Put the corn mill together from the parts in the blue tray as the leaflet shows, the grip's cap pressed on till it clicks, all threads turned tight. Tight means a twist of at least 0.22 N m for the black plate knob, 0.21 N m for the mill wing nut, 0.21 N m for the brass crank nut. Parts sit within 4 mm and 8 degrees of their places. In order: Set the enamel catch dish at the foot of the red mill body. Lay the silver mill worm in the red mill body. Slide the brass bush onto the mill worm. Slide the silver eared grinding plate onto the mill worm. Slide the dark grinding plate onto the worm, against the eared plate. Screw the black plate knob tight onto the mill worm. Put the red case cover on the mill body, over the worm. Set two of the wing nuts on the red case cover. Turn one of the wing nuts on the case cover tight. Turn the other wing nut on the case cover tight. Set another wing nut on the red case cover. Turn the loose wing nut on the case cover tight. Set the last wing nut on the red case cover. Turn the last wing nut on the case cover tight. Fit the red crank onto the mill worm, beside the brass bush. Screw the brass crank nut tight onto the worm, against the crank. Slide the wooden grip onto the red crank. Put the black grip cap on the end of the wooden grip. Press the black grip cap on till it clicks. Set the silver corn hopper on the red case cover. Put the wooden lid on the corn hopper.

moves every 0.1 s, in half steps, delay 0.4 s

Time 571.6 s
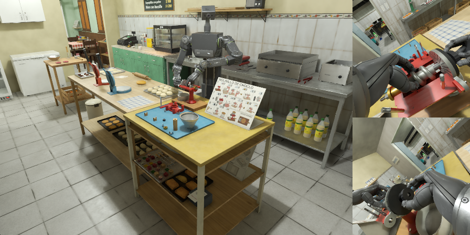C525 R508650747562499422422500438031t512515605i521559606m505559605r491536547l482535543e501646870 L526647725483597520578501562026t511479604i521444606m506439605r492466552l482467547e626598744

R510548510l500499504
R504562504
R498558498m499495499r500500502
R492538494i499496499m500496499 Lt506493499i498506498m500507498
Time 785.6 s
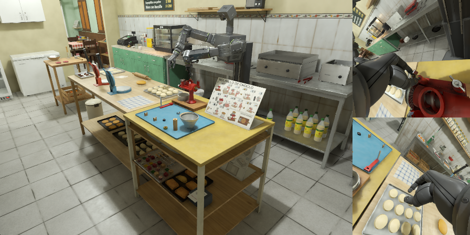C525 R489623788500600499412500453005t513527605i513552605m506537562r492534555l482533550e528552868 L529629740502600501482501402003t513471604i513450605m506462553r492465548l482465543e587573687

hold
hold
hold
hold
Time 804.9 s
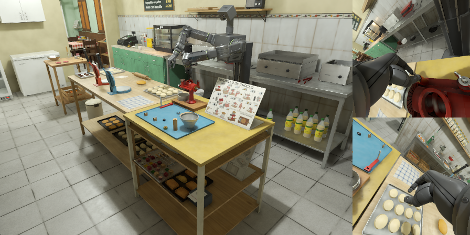C525 R489623788500600499412500453005t513527605i513552605m506537562r492534555l482533550e528552868 L528635742500600501479501402000t522468603i513447606m506463554r492465549l482466544e585575688

L501496498500458500500t487507501m500500502l500500501
L501496498500456500500t487507500l500500501
L498492499500456500500t488506500m500499501l500500501
L498486499500460500500t488506500l500500501
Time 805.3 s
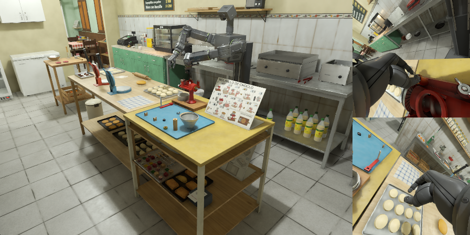C525 R489623788500600499412500453005t513527605i513552605m506537562r492534555l482533550e528552868 L528635742500600501495501400004t518472604i513446605m505464561r492466555l482467548e589574686

L498462499499472502500i501503499l500500501
L500440500t491502499e512464496
L500438500t494498499
L503452502500498500500t505496500i499499500
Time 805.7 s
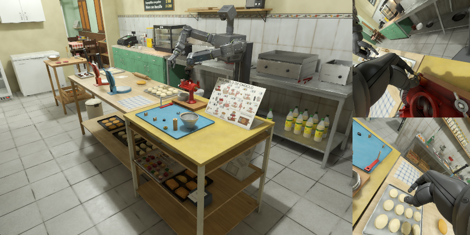C525 R489623788500600499412500453005t513527605i513552605m506537562r492534555l482533550e528553868 L528634742500600500517500402009t513476605i512445606m505464562r492466555l482467549e592572684

L503472502t508496500
hold
Lt504498500
hold
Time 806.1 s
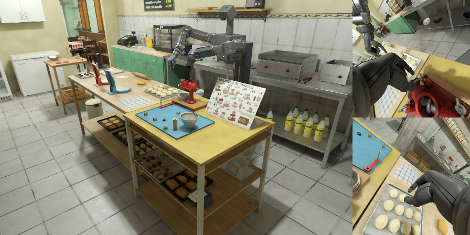C525 R489623788500600499412500453005t513527605i513552605m506537562r492534555l482533550e528552868 L528626741500600500526500404010t504478604i513448605m505463562r492466555l482467550e595567682

hold
hold
hold
hold
L502500504
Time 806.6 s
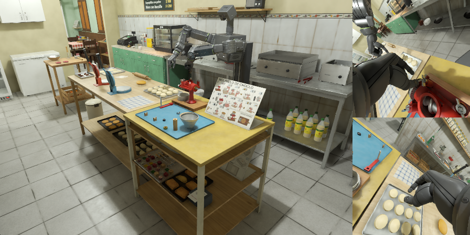C525 R489623788500600499412500453005t513527605i513552605m506537562r492534555l482533550e528552868 L528623741500600500527500404007t512474604i513447605m505463562r492466555l482467550e595566682

hold
hold
L502498501
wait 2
L502492501
L503482502
L503464502
L503448502
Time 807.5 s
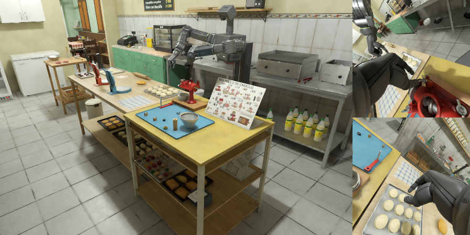C525 R489623788500600499412500453005t513527605i513552605m506537562r492534555l482533550e528552868 L528624741500600500527500404007t512474604i513447605m505463562r492466555l482467550e595566682

L502436501
L502436501
L502446501
L502462501e501484503
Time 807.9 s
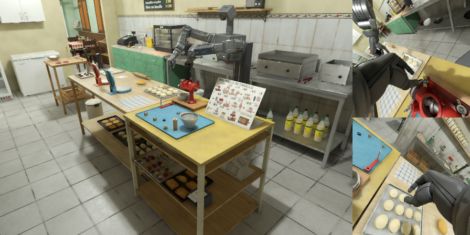C525 R489623788500600499412500453005t513527605i513552605m506537562r492534555l482533550e528552868 L528619741500600500527500404007t512474604i513447605m505463562r492466555l482467550e596564682

L502478501e498488503
Le499494502
hold
hold
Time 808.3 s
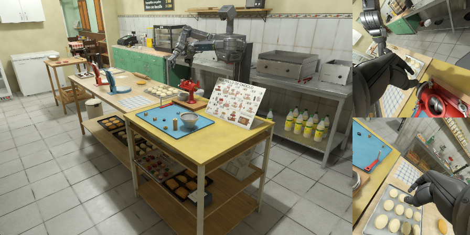C525 R489623788500600499412500453005t513527605i513552605m506537562r492534555l482533550e528552868 L528610742500600500527500404007t512474604i513447605m505463562r492466555l482467550e596562682

B500501501
B498505508
B495512522
B492520538
B488528551
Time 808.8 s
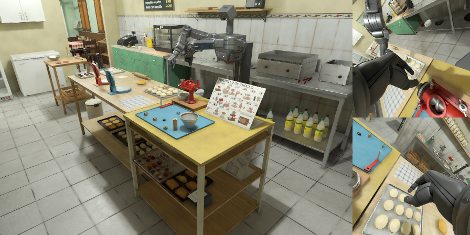C525 R489623788500600499412500453005t513527605i513552605m506537562r492534555l482533550e528552868 L528609741500600500527500404007t512474604i513447605m505463562r492466555l482467550e596560683

B485534561
B484537567
B484538569
L502498507 B484537567
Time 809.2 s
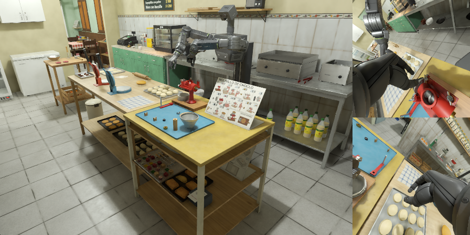C525 R492624776501600499415500447005t513527605i513552605m506537562r492534555l482533550e528552857 L534609733500600500533500406007t512474604i513447605m505463562r492466555l482467550e608560676

B485533561
B487527552
B491521539
B495513524
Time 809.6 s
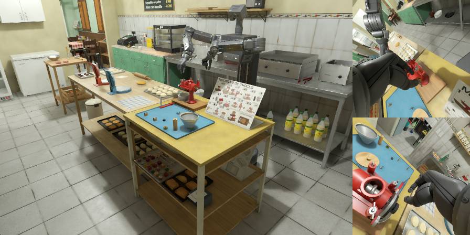C525 R514623735500600500427500432005t513527605i513552605m506537562r492534555l482533550e531552824 L564609700500600500551501414007t512474604i513447605m505463562r492466555l482467550e645560662

B499506510
B502505509
B506510520
B509518534
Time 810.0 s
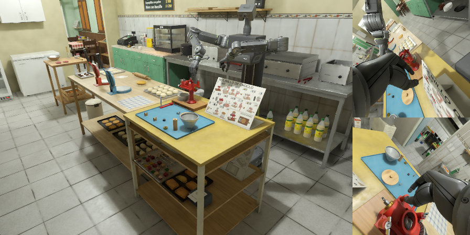C525 R537623708500600500439500421005t513527605i513552605m506537562r492534555l482533550e539552798 L591608681499600500564501423007t512474604i513447605m505463562r492466555l482467550e677560656

B512525546
B514530556
B516535565
B517538570
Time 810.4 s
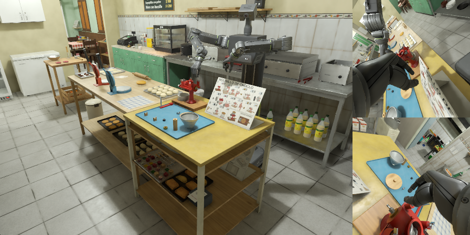C525 R540624701501600499442500418005t513527605i513552605m506537562r492534555l482533550e540553789 L595608677500600500567499426007t512474604i513447605m505463562r492466555l482467550e684560654

B518539573
B518540574
B517539573
B516537568
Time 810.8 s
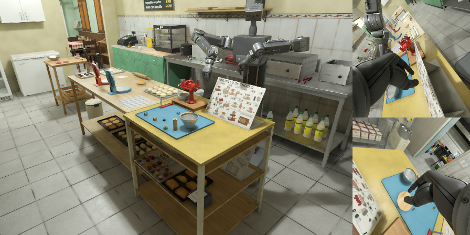C525 R561623667501600500457500410005t513527605i513552605m506537562r492534555l482533550e546552755 L620609653500600500579500438007t512474604i513447605m505463562r492466555l482467550e710560646

B515533562
B513528553
B511522542
B508516529
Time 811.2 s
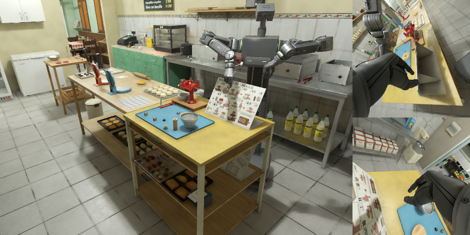C525 R595623630501600500478500403005t513527605i513552605m506537562r492534555l482533550e561552713 L656609630500600500590500457007t512474604i513447605m505463562r492466555l482467550e746560643

B504509516
hold
hold
hold
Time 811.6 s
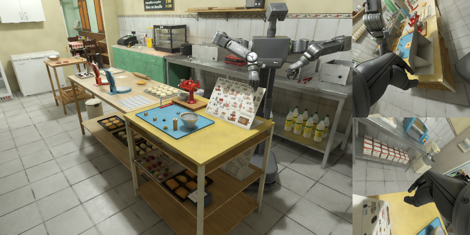C525 R629623607500600500495500400005t513527605i513552605m506537562r492534555l482533550e580552682 L689609617499600500596501474007t512474604i513447605m505463562r492466555l482467550e775560646

hold
hold
hold
hold
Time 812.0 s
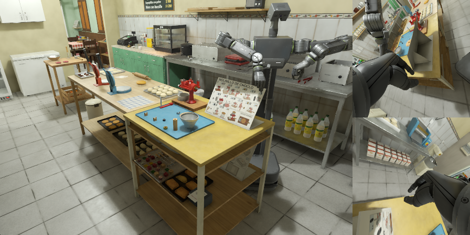C525 R632623606501600500497500400005t513527605i513552605m506537562r492534555l482533550e582552680 L692608617500600500597500475007t512474604i513447605m505463562r492466555l482467550e777560646

hold
hold
R500502504 L498502504
R500516502e502518496 L500516502e496518498
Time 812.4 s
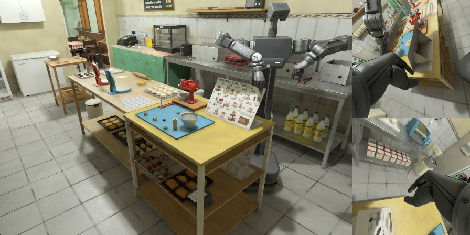C525 R632623605501600500497500400005t513527605i513552605m506537562r492534555l482533550e582552680 L692609616500600500597500475007t512474604i513447605m505463562r492466555l482467550e777560646

R502534502e502536496 L502534502e496536498
R500550502e502552496 L502550502e498550498
R500554502e502556498 L500554502e498554498
R500546502e502552498 L500548502e496552498
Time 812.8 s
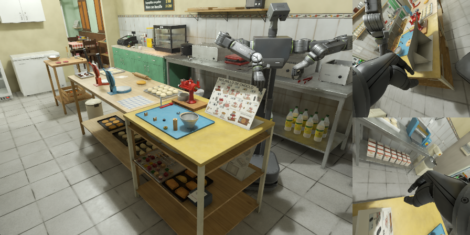C525 R632623606501600500497500400005t513527605i513552605m506537562r492534555l482533550e582552680 L691609617500600500597500475007t512474604i513447605m505463562r492466555l482467550e777560646

R500530502e502536500 L500530504e496538498
hold
L500502504
R500500504
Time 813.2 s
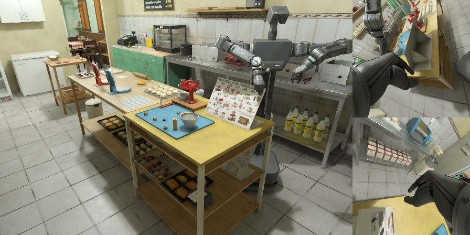C525 R632632605501600500497500400005t513527605i513552605m506537562r492534555l482533550e582561680 L692617616500600500597500475007t512474604i513447605m505463562r492466555l482467550e777569646

L500500502
hold
hold
E497500
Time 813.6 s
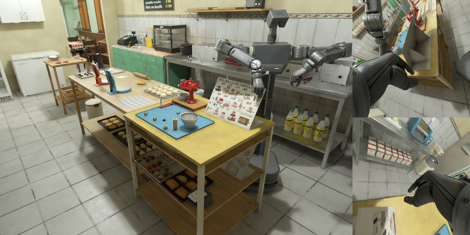C525 R632634605501600500497500400005t513527605i513552605m506537562r492534555l482533550e582564680 L692620616500600500597500475007t512474604i513447605m505463562r492466555l482467550e777571647

E478500
E448500
E413500
E386500
E372500
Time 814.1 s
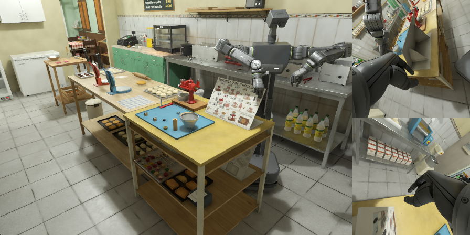C525 R632635605501600500497500400005t513527605i513552605m506537562r492534555l482533550e582564680 L691620616500600500597500475007t512474604i513447605m505463562r492466555l482467550e777572646

E373500
E391500
E422500
hold
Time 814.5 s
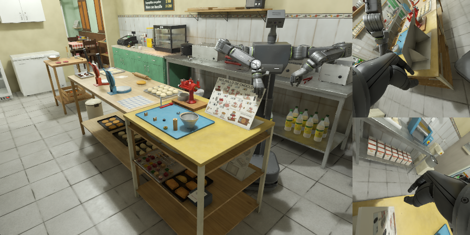C525 R632634606501600500497500400005t513527605i513552605m506537562r492534555l482533550e582564680 L692620616500600500597500475007t512474604i513447605m505463562r492466555l482467550e777572646

hold
hold
hold
hold
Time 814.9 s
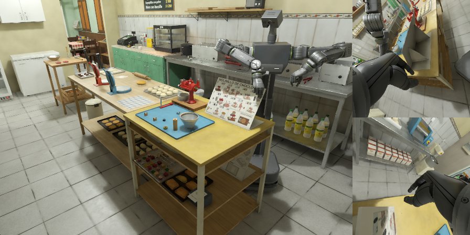C525 R632634606501600500497500400005t513527605i513552605m506537562r492534555l482533550e582564680 L691620616500600500597500475007t512474604i513447605m505463562r492466555l482467550e777572646

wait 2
R494500500500504500500
R458506489500520494500
R386518474501554487500e465542520
R282542469503598479500e440574542
R167576499507642477500e422602567
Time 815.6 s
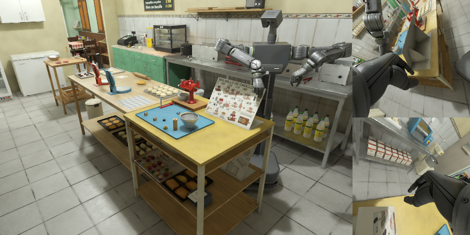C525 R632635605501600500496500400005t513527605i513552605m506537562r492534555l482533550e582564680 L692620616500600500597500475007t512474604i513447605m505463562r492466555l482467550e777572646

R069612574510680480500e412616602
R014632681515702489500e418610628 Le499502499
R020626790519708503500e431592643
R084594859521692516500e448568645
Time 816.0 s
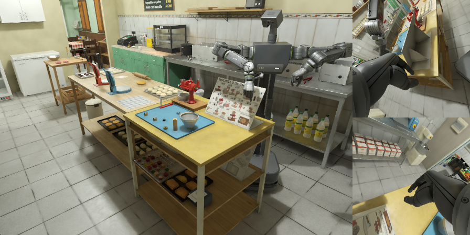C525 R603640600511599499452505412005t513527605i513552605m506537562r492534555l482533550e574573686 L692620616500600500597500475007t512474604i513447605m505463562r492466555l482467550e777571646

R186554861522662523500
R298520789518616522500
R395500677512568516500
R457496583
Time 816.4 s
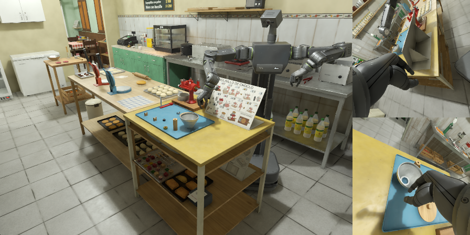C525 R526661637512599495401512507005t513527605i513552605m506537562r492534555l482533550e561590709 L691620616500600500597500475007t512474604i513447605m505463562r492466555l482467550e777572646

hold
R498498509503504503500
hold
hold
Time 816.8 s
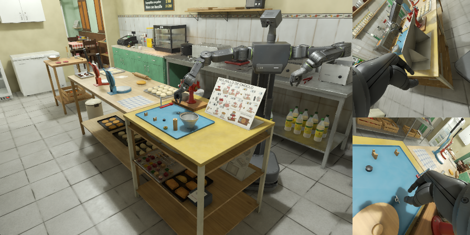C525 R499664673501600499416502555005t513527605i513552605m506537562r492534555l482533550e558592721 L691620617500600500597500475007t512474604i513447605m505463562r492466555l482467550e777572646

R503506503t500497500i499503500
R504516501t500495500i499505500
R504534501
R504546501501500501500
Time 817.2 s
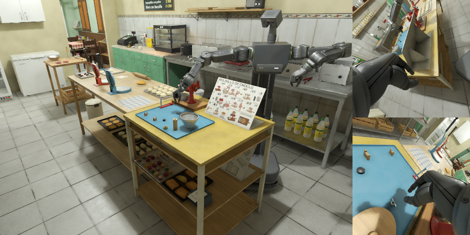C525 R498664674500600500417500556005t513527605i513552605m506537562r492534555l482533550e558592721 L691620616500600500597500475007t512474604i513447605m505463562r492466555l482467550e777572646

R506546503
R506534503
R504520501
hold
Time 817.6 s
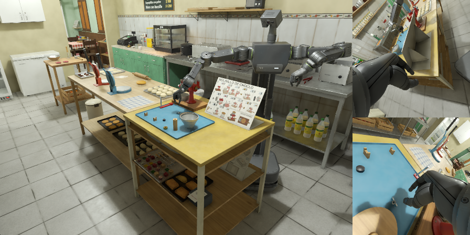C525 R499667674500600500417500556011t513522605i512556605m506537562r492534555l482533550e558593720 L691620616500600500597500475007t512474604i513447605m505463562r492466555l482467550e777572646

hold
hold
hold
hold
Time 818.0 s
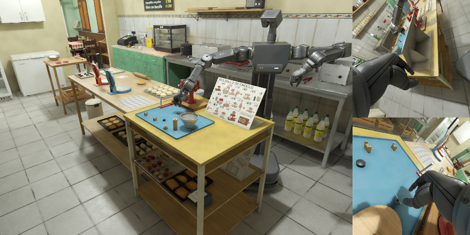C525 R499673674500600501417499556012t513522605i512557605m506537562r492534555l482533550e559596717 L691620616500600500597500475007t512474604i513447605m505463562r492466555l482467550e777572646

R504496501
hold
R506496500
R504496501
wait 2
R503506503
R503518503
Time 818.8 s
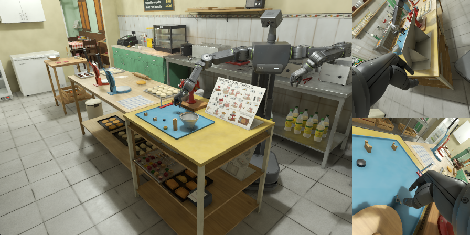C525 R499674674500600501417499556012t513522605i512557605m506537562r492534555l482533550e559596717 L691620616500600500597500475007t512474604i513447605m505463562r492466555l482467550e777572646

R506536503
R506550503497500500500
R506554503
R503552503
R503542503
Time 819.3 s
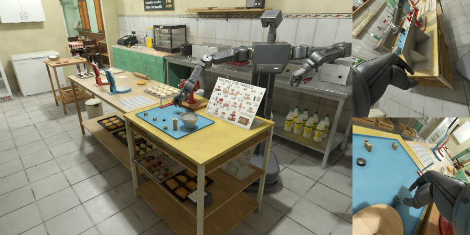C525 R499676674500600501417499556012t513522605i512557605m506537562r492534555l482533550e560598716 L691620616500600500597500475007t512474604i513447605m505463562r492466555l482467550e777572646

R503532503
R503522503
R503516503
R504510501
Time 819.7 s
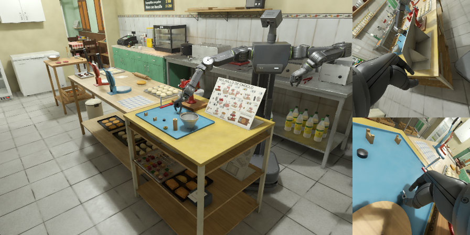C525 R500685674500600500417500556012t513522605i512557605m506537562r492534555l482533550e561601713 L691620616500600500597500475007t512474604i513447605m505463562r492466555l482467550e777572646

hold
hold
Rt500504500i500497500
Rt500506500i500494500
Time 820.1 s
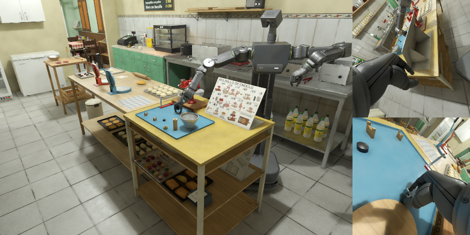C525 R500689675500600499417500556012t513522605i512557605m506537562r492534555l482533550e563605711 L691620616500600500597500475007t512474604i513447605m505463562r492466555l482467550e777572646

Rt500506500i501494500
Rt500506500i501493500
Rt500506500i501493500
Rt500501500
Rt500506498i501492497m500500499
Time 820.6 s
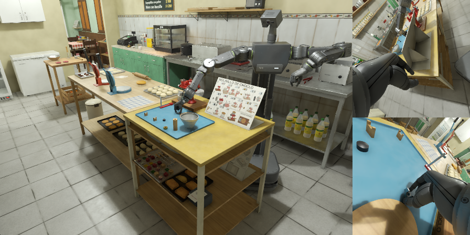C525 R500689674500600499417500556009t513524605i512555606m506537562r492534555l482533550e563605710 L691620616500600500597500475007t512474604i513447605m505463562r492466555l482467550e777572646

Rt501512496i502487495m500500497r500500498l500500498
Rt502517493i503484493
Ri503485494m500500497r500500497l501500498
Rt502517494i503484494m500500497l501501498
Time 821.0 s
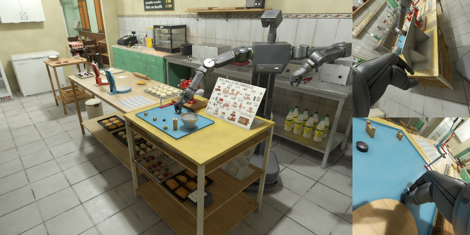C525 R500689675499600499417500556003t513528605i513552607m506537562r492534555l482533550e563605710 L691620617500600500597500475007t512474604i513447605m505463562r492466555l482467550e777572646

Rr500500498
R501498501m500500497r500500498l500500498
R501492501
R501482501t503517494m500500497r500500498l500500498
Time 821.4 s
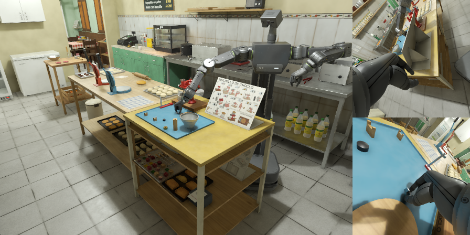C525 R500689674500600499417500556002t512529604i514550606m506537559r492534553l482533548e563605710 L691620616500600500597500475007t512474604i513447605m505463562r492466555l482467550e777572646

R501470501
R503458503m500500498r500500498l500501498
R503446503
R503438503
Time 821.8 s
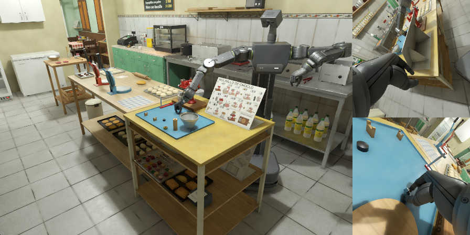C525 R500689674500600499417500556002t512529604i514550606m506537556r492534551l482533546e562605711 L691620616500600500597500475007t512474604i513447605m505463562r492466555l482467550e777572646

R503444503t504516495m500501499r500501499l500501499
R504458501
R501474501
hold
